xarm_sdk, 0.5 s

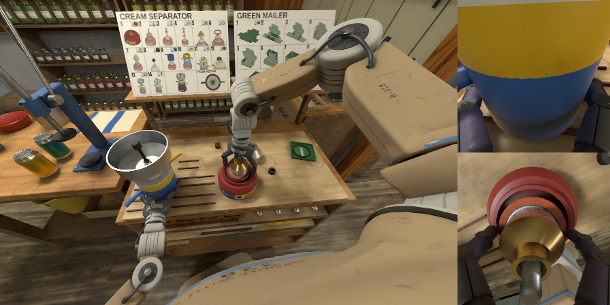R 411 -220 117, 0 0 -100, -73 -68 0, 95, tips 0 -58 146, 0 54 147. L 506 90 52, 97 -16 -18, -16 -99 0, 126, tips 0 73 146, 0 -72 146. Base. Head -24 47. Camera 92 -33 605, 62 -28 -73, -41 -91 0
right.set_servo_cartesian([411.4, -219.7, 117.4, 180.0, -0.3, -47.0])
right.set_gripper_position(641)
right.move_thumb(0.0, -58.1, 145.9)
right.move_index(0.0, 53.7, 146.7)
left.set_servo_cartesian([506.4, 90.4, 52.1, 179.1, -79.5, -8.2])
left.set_gripper_position(850)
left.move_thumb(0.0, 72.6, 145.8)
left.move_index(0.0, -72.4, 146.2)
base.move(0.0, 0.0, 0.0)
head.move(-24.0, 46.9)

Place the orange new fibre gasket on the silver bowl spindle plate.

right.set_servo_cartesian([420.7, -231.2, 204.7, 180.1, -0.3, -52.3])
right.set_gripper_position(683)
right.move_thumb(0.0, -58.9, 145.8)
right.move_index(0.0, 59.1, 146.8)
left.set_servo_cartesian([506.2, 90.7, 52.7, 179.5, -79.5, -8.6])
left.set_gripper_position(765)
left.move_thumb(0.0, 24.1, 149.6)
left.move_index(0.0, -7.0, 145.3)
base.move(0.2, 0.0, 0.0)
